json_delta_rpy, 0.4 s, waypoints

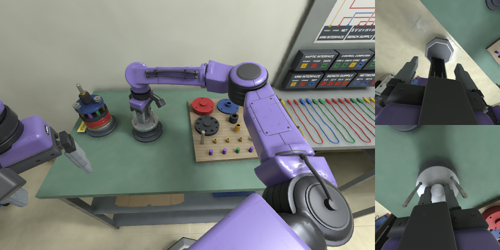R 617 -167 93, 9 7 -99, 59 -81 0, 35. L 350 84 306, 0 0 -100, 0 -100 0, 94. Base. Head -34 49. Camera 115 -45 592, 55 -37 -75, -57 -83 0

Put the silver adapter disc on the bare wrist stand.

{"right": {"position": {"x": -0.7, "y": -0.3, "z": -31.8}, "rotation": {"roll": 0.1, "pitch": -0.1, "yaw": 0.0}, "grip": 0.28}, "left": {"position": {"x": -0.4, "y": 0.3, "z": 0.4}}, "base": {"forward": -0.2, "left": 0.0, "turn_left": 0.0}}
